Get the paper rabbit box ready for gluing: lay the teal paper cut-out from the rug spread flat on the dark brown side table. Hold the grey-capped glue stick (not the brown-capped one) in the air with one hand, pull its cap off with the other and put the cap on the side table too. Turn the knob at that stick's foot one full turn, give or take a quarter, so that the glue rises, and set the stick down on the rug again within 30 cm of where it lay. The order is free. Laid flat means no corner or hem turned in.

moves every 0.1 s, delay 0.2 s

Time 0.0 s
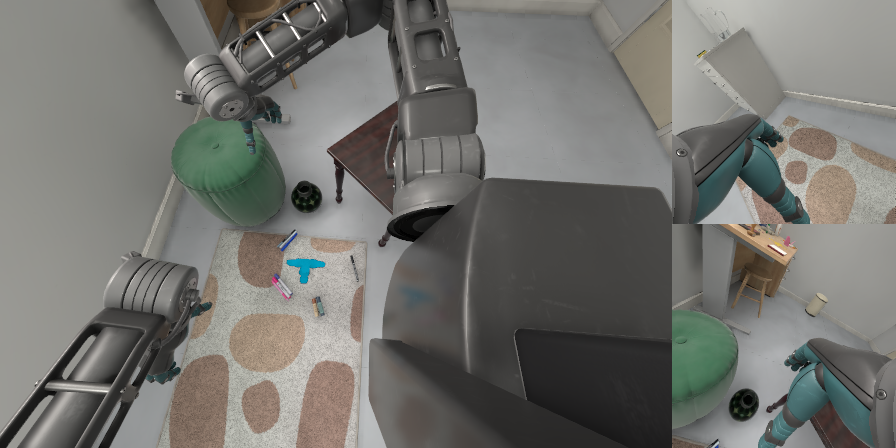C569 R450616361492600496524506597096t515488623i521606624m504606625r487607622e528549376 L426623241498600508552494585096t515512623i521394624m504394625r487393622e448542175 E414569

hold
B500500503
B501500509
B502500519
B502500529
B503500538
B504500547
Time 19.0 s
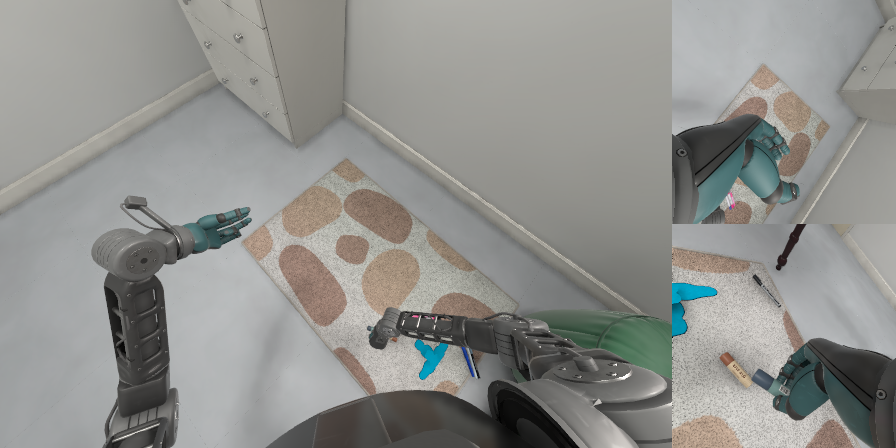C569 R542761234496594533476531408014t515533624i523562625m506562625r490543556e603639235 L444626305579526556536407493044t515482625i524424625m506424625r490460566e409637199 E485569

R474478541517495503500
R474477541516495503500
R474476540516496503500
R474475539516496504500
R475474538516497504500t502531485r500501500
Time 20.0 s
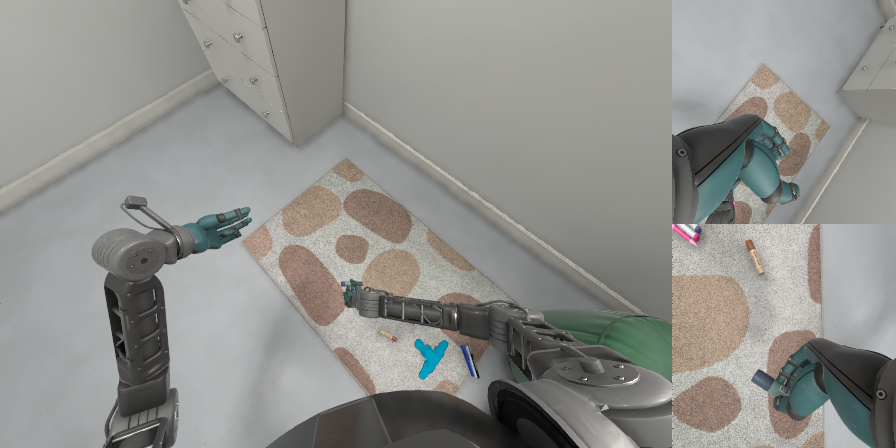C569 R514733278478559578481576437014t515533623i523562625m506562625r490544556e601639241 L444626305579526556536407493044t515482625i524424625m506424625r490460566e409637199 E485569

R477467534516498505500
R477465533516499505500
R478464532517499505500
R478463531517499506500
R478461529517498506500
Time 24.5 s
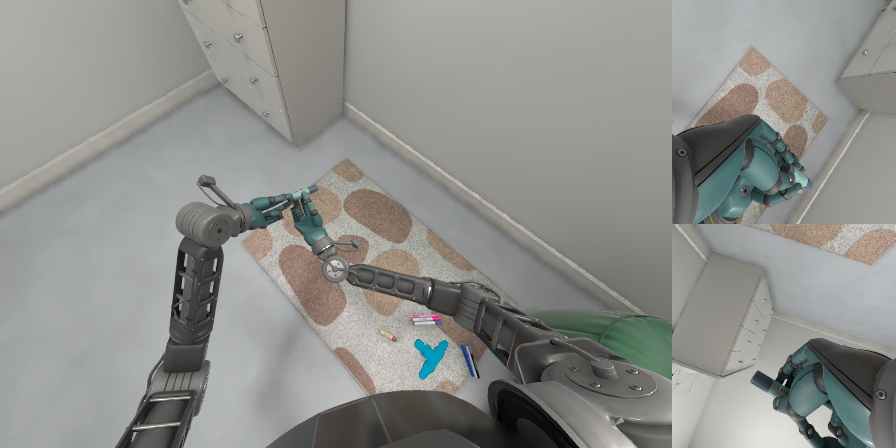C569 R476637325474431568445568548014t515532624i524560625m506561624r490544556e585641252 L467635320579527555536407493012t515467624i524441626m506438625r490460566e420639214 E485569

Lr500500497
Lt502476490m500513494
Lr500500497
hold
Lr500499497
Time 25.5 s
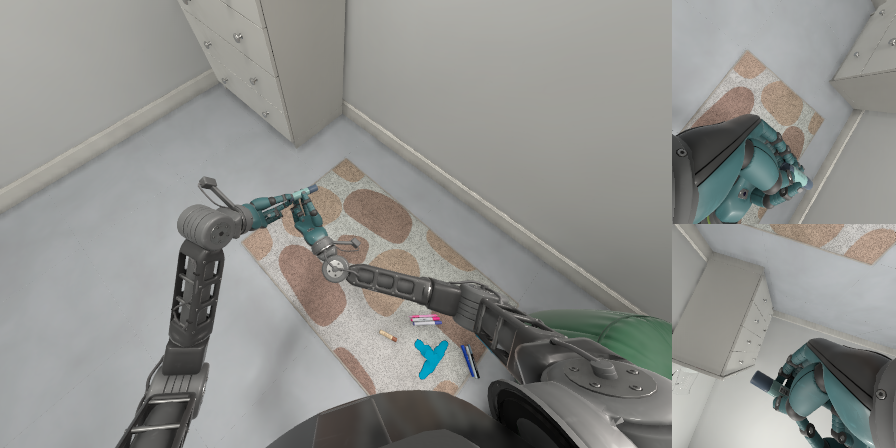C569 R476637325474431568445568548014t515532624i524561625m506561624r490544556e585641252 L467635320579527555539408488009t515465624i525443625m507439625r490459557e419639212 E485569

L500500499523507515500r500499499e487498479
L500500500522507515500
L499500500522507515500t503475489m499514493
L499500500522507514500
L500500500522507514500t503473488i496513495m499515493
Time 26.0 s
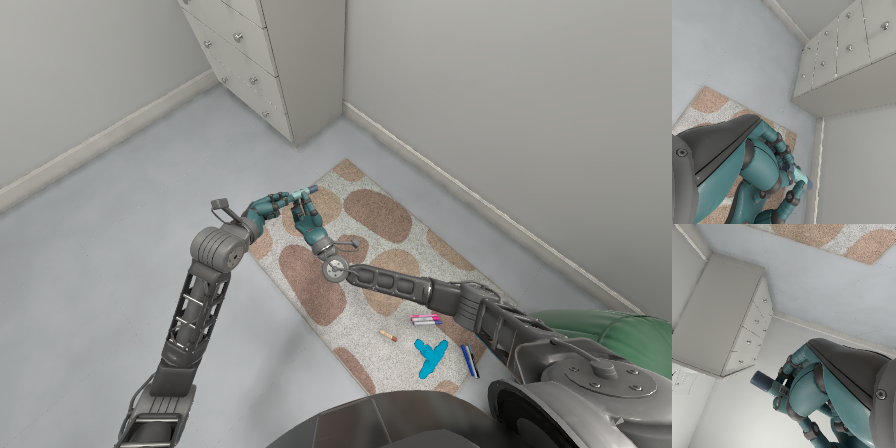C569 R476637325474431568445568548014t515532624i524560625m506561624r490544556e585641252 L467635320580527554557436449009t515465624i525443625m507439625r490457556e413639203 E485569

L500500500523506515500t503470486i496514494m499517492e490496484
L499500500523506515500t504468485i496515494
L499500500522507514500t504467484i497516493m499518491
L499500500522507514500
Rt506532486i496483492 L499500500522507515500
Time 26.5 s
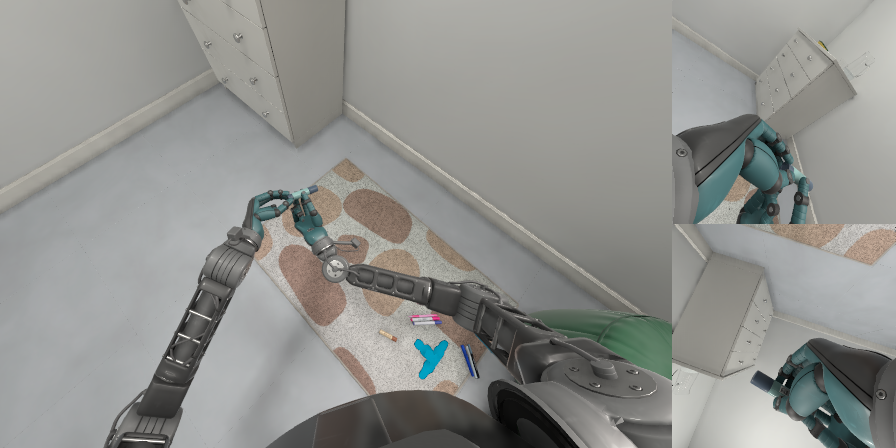C569 R476637325474431568445568548014t515532624i524560625m506561625r490544556e584641252 L467635320579527555561475425009t516465624i523443625m506439625r490457556e408637195 E485569

L499500500522507515500
L499500501523507515500
L499500501523507515500
L499500501522507514500
L498500501522507514500t501468484
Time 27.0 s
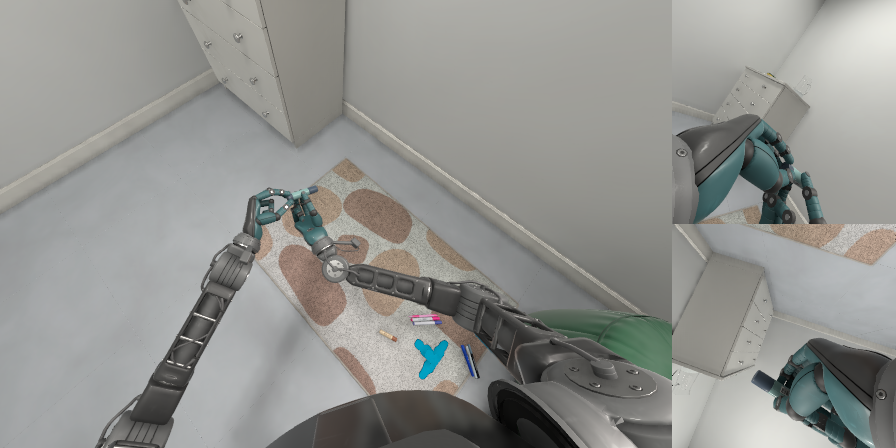C569 R476637325474431568445568548014t514532624i522561624m506561625r490544556e584641252 L467635320580527554549523416008t517465624i524443625m504440625r490457556e406636191 E485569

L498500501522506515500
L498499501522506515500
L499499501523507515500
L499499502523507515500e503501513
L498499502522507514500
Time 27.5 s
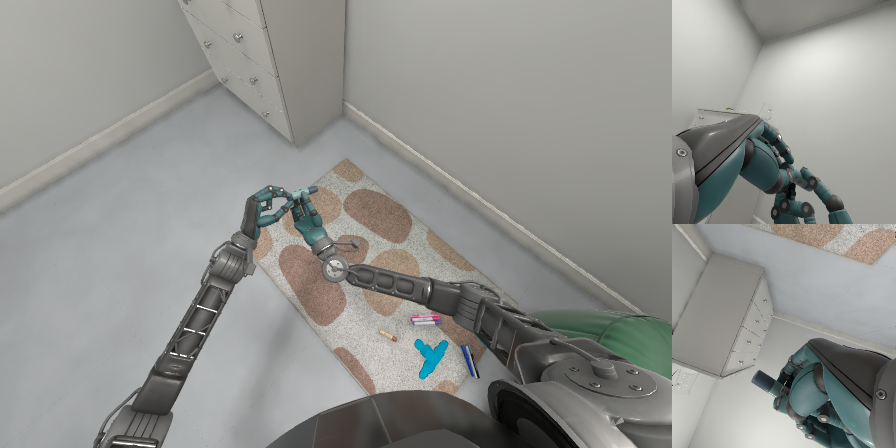C569 R476637325474431568445568548014t514532624i522561624m506561625r490544556e584641252 L467635320579527554523569432008t517464624i524443625m504440625r490457556e405635194 E485569

L498499502522507514500
L498498502522507515500
L498498502522506515500t500468484
L498498502523506515500
L499498502523507515500
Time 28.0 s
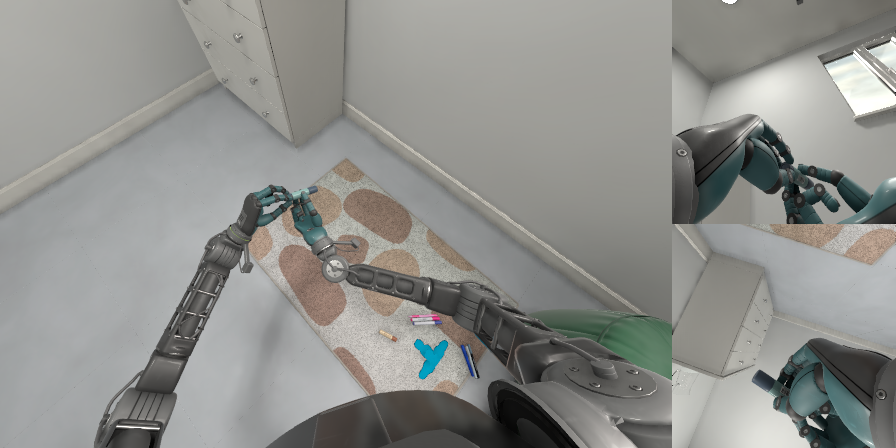C569 R476637325474431568445568548014t514532624i522561624m506561625r490544556e584641252 L467636320580527554493593464008t517464624i524443625m504440625r490457556e405635201 E485569

L499498502522507515500
L499498502522507515500
L499498502522507514500
L499498502522507514500
L499498502522507515500t500469485i496516493m502518491
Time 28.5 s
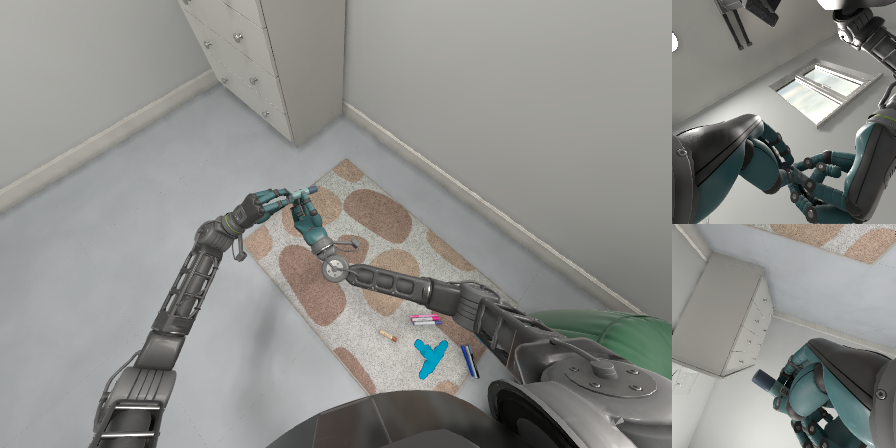C569 R476637325474431568445568548014t515532624i522561624m506561624r490544556e584641252 L467636320579527555466594502008t516464623i524443625m503440625r490457556e405632211 E485569

L499497501523507515500
L499497502523507515500
L499498502522507515500
L499498502522507515500t508469485i498512494
L499497501522506515500t511469485i498510495m496522489
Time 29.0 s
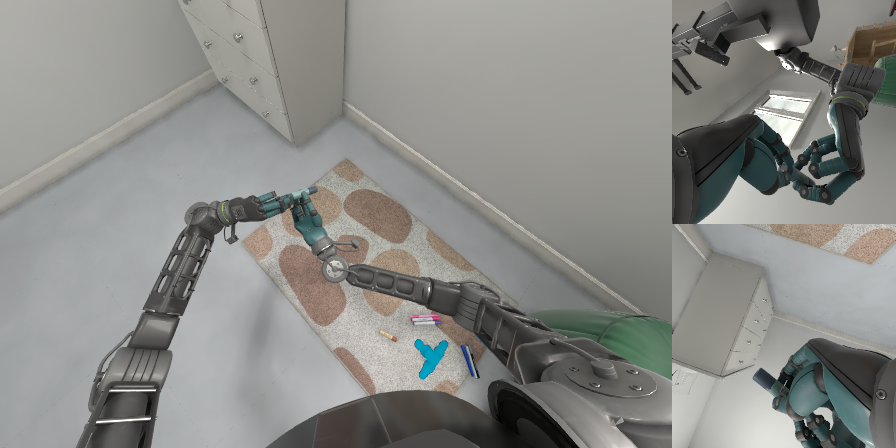C569 R476637325474431568445568548014t515532624i522561624m506561624r490544556e584641252 L467636320580526554447573543008t509464623i523446624m509437626r490457556e403628221 E485569

L499497501523506515500
L499498501523507515500t513469485i497507497m494523488
R501501500500500500500 L499497502522507515500t515469485
L499497502522506515500
Rt502532486i499483494 L500497501523506515500t514469485m498525487
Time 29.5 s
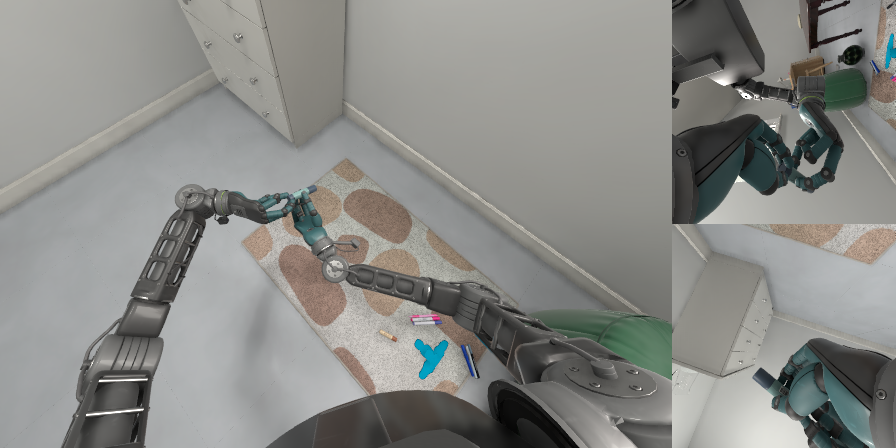C569 R476637325474431568444568548014t517532624i522561624m506560624r490544556e584641252 L467636320580527554440528575006t507463622i523448623m509435626r490457556e401622227 E485569

R501501500 L500498500523507515500i498513494m499524488
L500498500523507515500
L500498501522507515500t504469485i496516493m499520489
L500499501522507515500
L500499500522507515500t501471487i496514494m499517491
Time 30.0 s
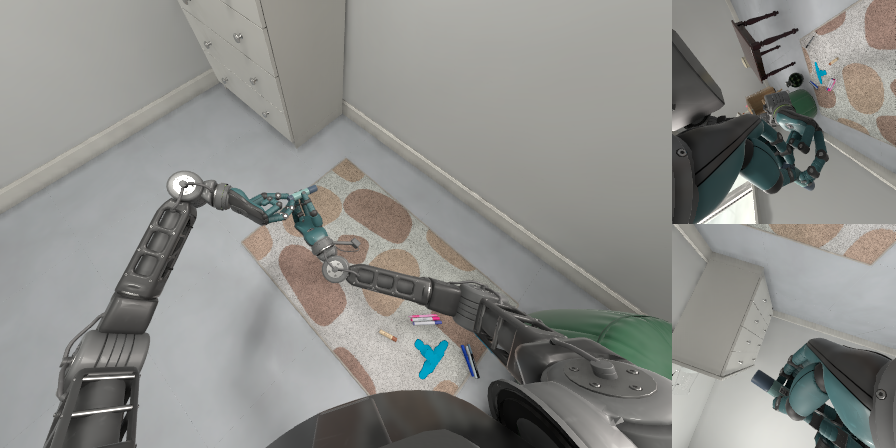C569 R476637325474431568444568548014t515532624i523561624m506560624r490544556e585641252 L467635320580526554450479584008t519465624i526444625m508439625r490457556e397617230 E485569

L500499499522507515500t499478491i498512495m505512493
L500499499522507515500t498475488i498515493m505514492e494496496
L500500499522507515500t497471486i496516493m502516491
L500500500522507515500t497469485m499518490
L500500500522507515500
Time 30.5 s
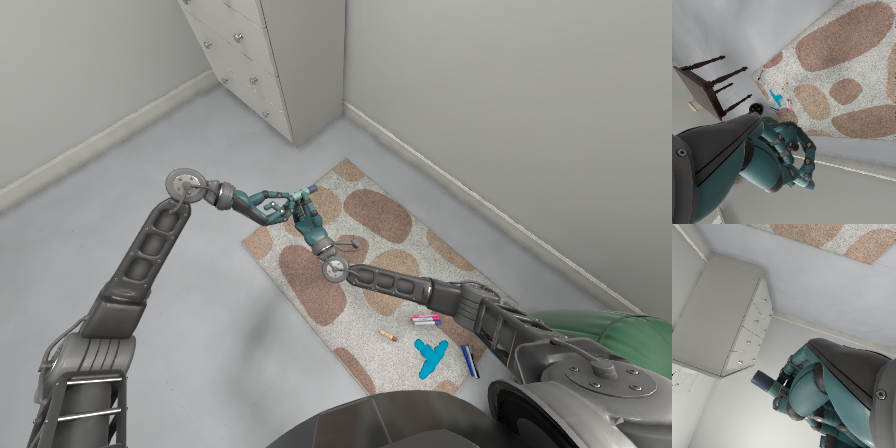C569 R476637325474431568444568548014t515532624i523561624m506560624r490544556e585641252 L467635320579527554473435571007t520464624i525444625m507439625r490457556e393613229 E485569

L500500499522507515500t498470485m500519490
L501500499522507515500m503519489
L501500499522508515500
L501500499522508515500t496471485
L500500499522507514500i499514494m497519490
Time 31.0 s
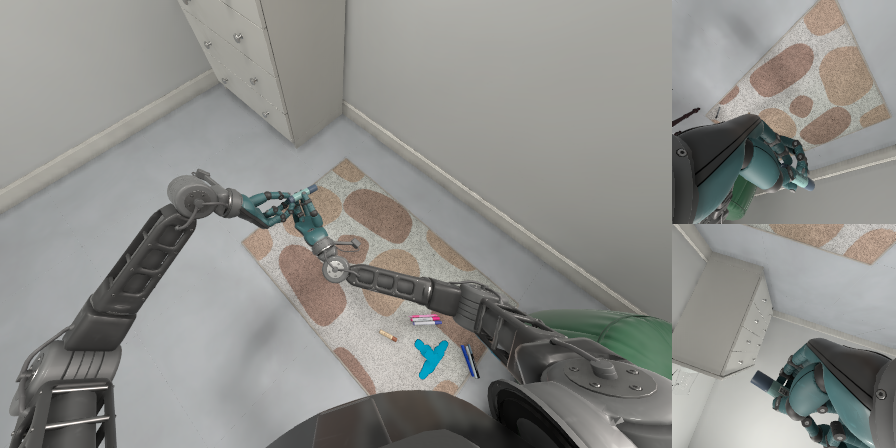C569 R476637325474431568444568548014t515532624i522560624m506560624r490544556e585641252 L467635321579527555500410544005t519462623i522443625m501441625r490457556e389611226 E485569

L500500499522507514500t499468484i499511495m496518491
Rt503533485m499487494 L500501499522507515500i499508496m497520489
L501501499519506513500i500502499m499523488
L501501499515505510500t502469485i500502499m500525486
L501501499510503506500t499473488i499508497m503524487
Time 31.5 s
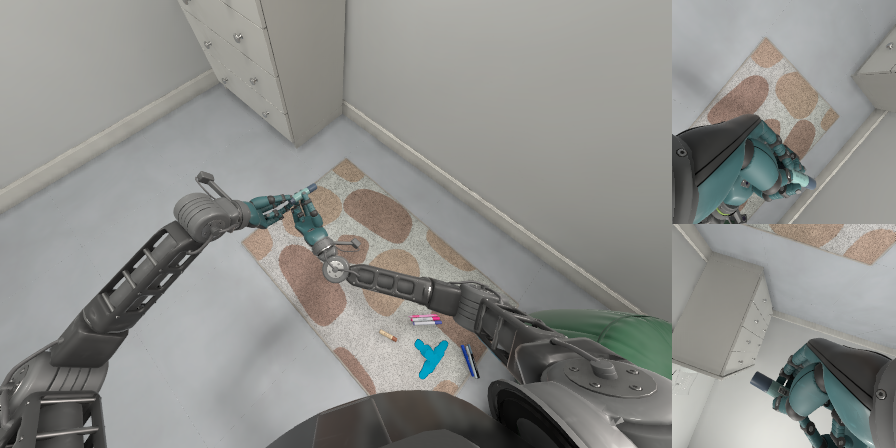C569 R476637325474431568444568548014t515532624i522561625m505560623r490544556e585641252 L467635321579527555532405499002t515461622i522452621m501438626r490457556e386609222 E485569

hold
Lt499472487m497524488
L500501500500500500500
hold
Lt503469485i499503498m493523488
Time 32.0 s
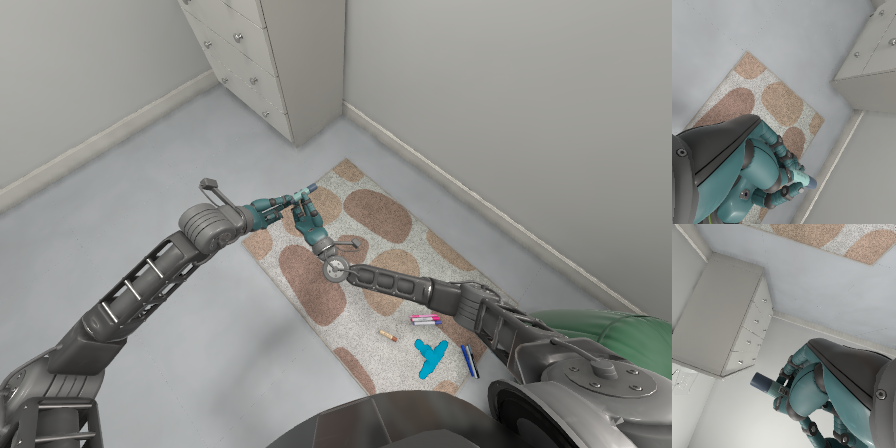C569 R476637325474431568445568548014t514532624i522561625m505561624r490544556e585641252 L467635320579526555539409487002t514463624i522455621m511436626r490457556e385609219 E485569

hold
Lt503475489i499502499m494520490
Lt501490497i499501500m498508498
Lt500501500i500499500m501500500
Lt500503500i501497500m501497500
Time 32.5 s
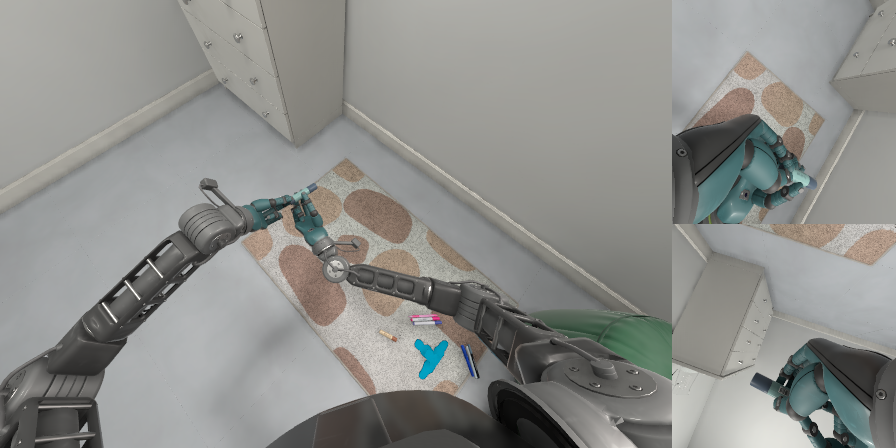C569 R476637325474431568445568548014t514532624i522561625m505561624r490544556e585641252 L467635320579526555539409487003t513463624i522456621m511436626r490457556e385609219 E485569

Lt500504499i501495500m502496499
Lt501514500i503479504m499488499r500502504
Lt502513500i503474504m497492499r500503506
Lt502508501i503472504m496498500r500502507
Li499488502m496503500r500501506
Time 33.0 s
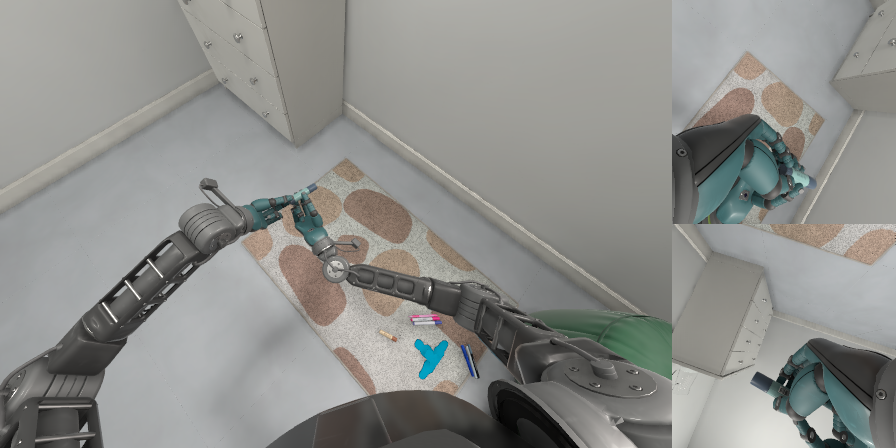C569 R476637325474431568444568548014t514532624i522561625m505561624r490544556e585641252 L467635320579527555539409487024t513474624i524443623m512427625r490458558e385609219 E485569

Lt500499500i499499501r500500504
Lt500499500i499505500
hold
L499499499t500505500i500496500m500495500
L494498496
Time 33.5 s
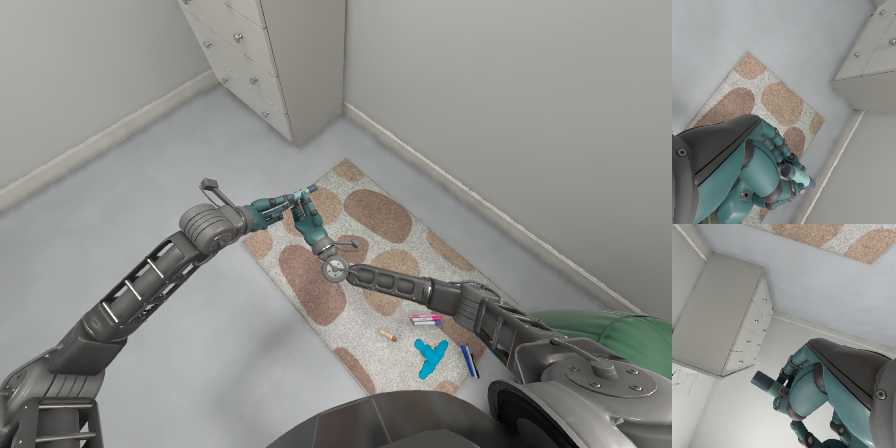C569 R476637325474431568444568548014t514532624i522561625m505561624r490544556e585641252 L467635320579526555539409487035t515478624i524428625m507428625r490460565e385609219 E485569

L487496491
L480494486499500500500
L477492483497499499500
R499500499498500502500 L482493486493495496500
R500500499495499504500 L492495491488492492500
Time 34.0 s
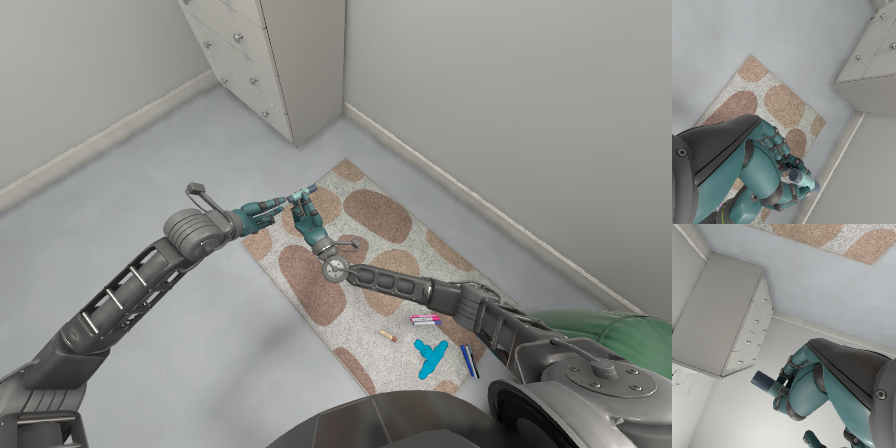C569 R476637325474431568444568548014t514532624i522561625m505561624r490544556e585641252 L461633316579527555539409488044t515483624i524424625m507423625r490460566e381606215 E485569

R500500499490498507500 L499496496485490491500
R501500500486497510500t503532486i498483492 L502497498484489490500
R500499498480496514500 L502497498484489490500
R498499496475495517500 L501497497484489491500
R498499496471494522500e506500498 L501497497484490491500
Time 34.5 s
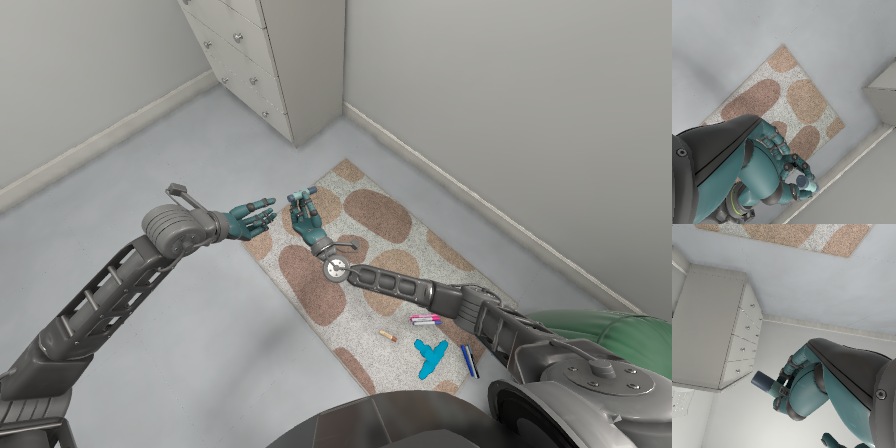C569 R476637325479439576437568537014t514532624i522560624m505561624r490544556e585641251 L457631312574529560527404512045t515483624i524423625m507423625r490460566e379604213 E485569

R499499496468494525500 L501497498485490490500
R500498498467495526500 L501497498485489490500
R500498498467496527500 L502497498484489491500
R500498498467497528500 L502497497484489491500
R500498498467497529500 L501497497484489490500
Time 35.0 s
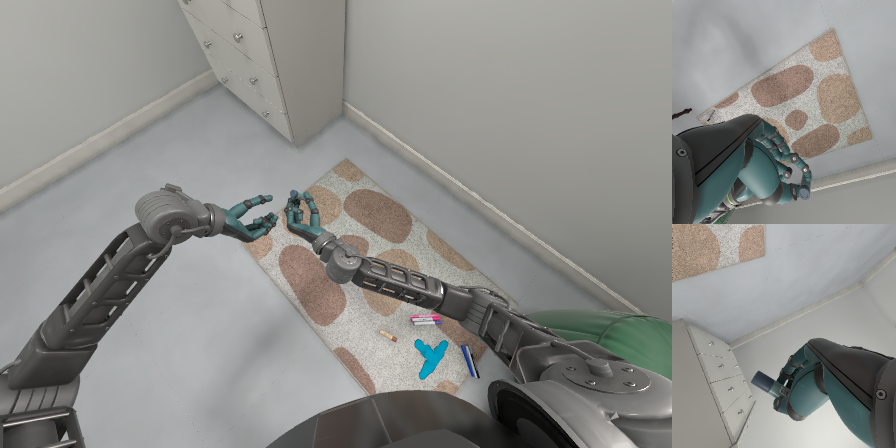C569 R476638324487485598409541494014t514532624i522560624m505561624r490544556e588641249 L457629311566535566502411545045t515483624i524423625m507423625r490460566e380605216 E485569

R500498499468498529500 L501497498484489490500
R501499500468499530500 L501497498484490490500
R502499500469499530500 L502496498485490490500
R502500501470499531500 L501497498485489491500
R502500501470500531500 L501497498484489491500
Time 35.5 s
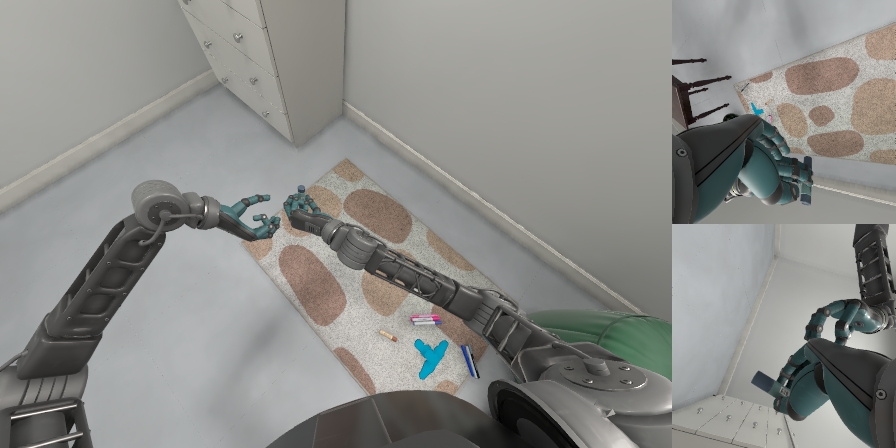C569 R476640324477534591403480484014t514532624i522560624m505561624r490544556e591641248 L458628310560543568476429566045t515483624i524423625m507423625r490460566e382606219 E485569

R503501501470501531500 L501497498484489490500
R503501501471501532500 L501496498484490490500
R503503501472501533500 L501497498484490490500
R503503501473502533500 L501497498485489490500
R503504502473502533500 L501497498485489491500
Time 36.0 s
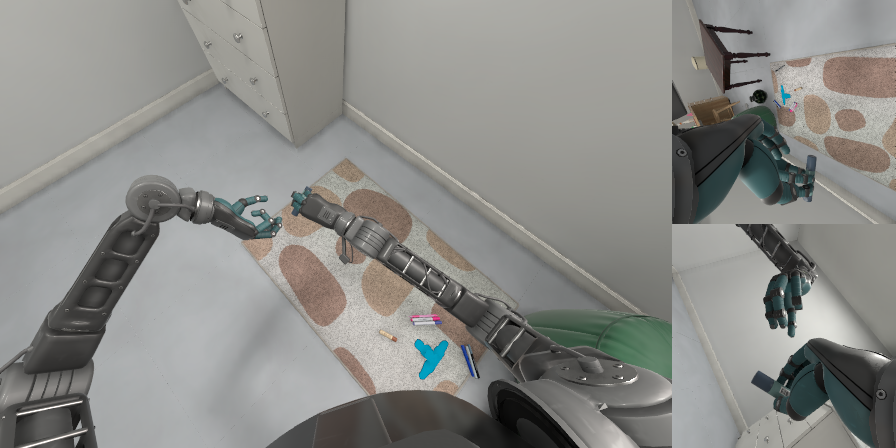C569 R476641323449557565432428510014t514532624i522560624m505561624r490544556e593642242 L458626309555552565451457576045t515483624i524423625m507423625r490460566e383607220 E485569

R502505501474502534500 L500497498484489491500
R502505501475503534500 L501496499484489490500
R502505500477503532500 L501497499484489490500
R502506499480503530500 L500497498485489490500
R501505499485503525500 L501497498485490490500
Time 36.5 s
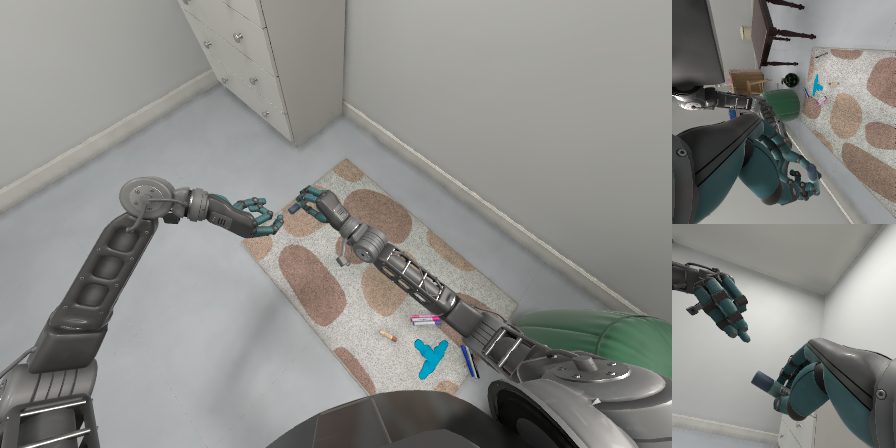C569 R476642323421544543479415548014t514532624i522560624m505561624r490544556e590644235 L459625308552560561432486572045t515483624i524423625m507423625r490460566e384608219 E485569

R500504500488503519500 L501498498485490491500
R500502500492502513500 L504502503488492493500
R500501500495501508500t504533485m501487494 L507507507492494495500
L510510509496497497500
R501500501499500501500 L510511509
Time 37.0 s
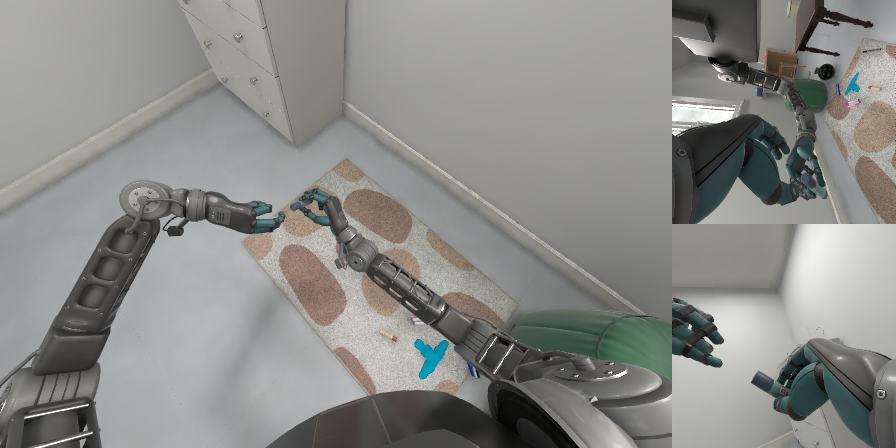C569 R477644322409518538516430570014t514532624i522560624m505561624r490544556e586646231 L460625308552567553420517557045t515483624i524423625m507423625r490460566e385610218 E485569

L506508506
hold
hold
hold
Rt506533486i498484494m498486494 L503502501501498501500t500494500i500505500m499505500
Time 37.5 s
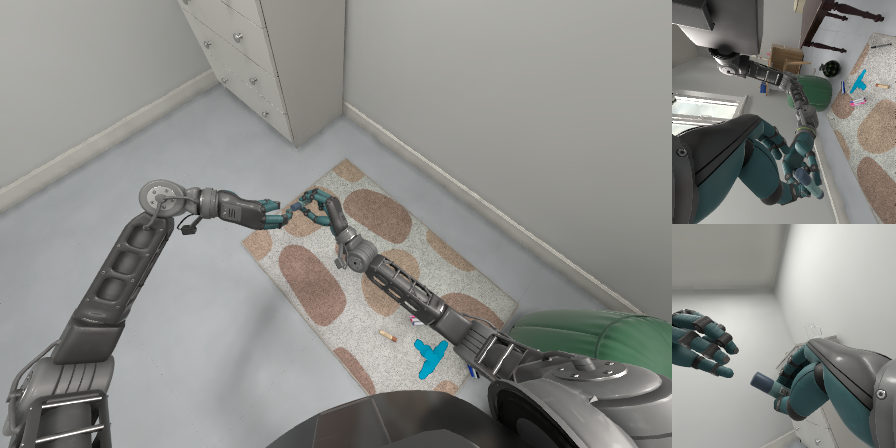C569 R477644322409517538517432571014t513532624i522560624m507561624r490544556e585646230 L463629310552567553419520555045t515483624i524423625m507423625r490460566e387612220 E485569

L506505503502496502500
L511510504503494504500t500495500i500505500m500505500
L514514505504493505500i500502500m500502500
L514513506504493504500t501489498i499505499m500505498r500500499
L511511507503495503500t501496499i499503499m500503499r500500501
